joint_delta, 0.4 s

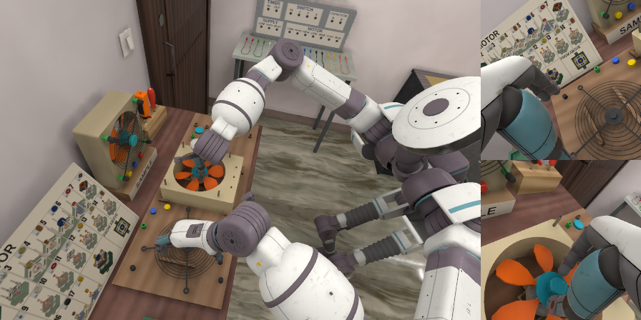R joints 153 26 -120 88 91 -104 138, 819 -190 937, -2 -1 -100, 7 -100 1, 19, tips 21 31 153, 23 86 154, 9 54 92. L joints 132 45 -79 94 77 -73 30, 863 165 1017, 0 0 -100, -94 34 0, 119, tips 22 14 152, 30 -130 154, 6 -130 154. Torso joints 271. Base. Camera 859 443 1697, -20 -64 -74, -98 17 11

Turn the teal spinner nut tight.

R487632563654295684126501t499499500i500500500m500500500 B500500500
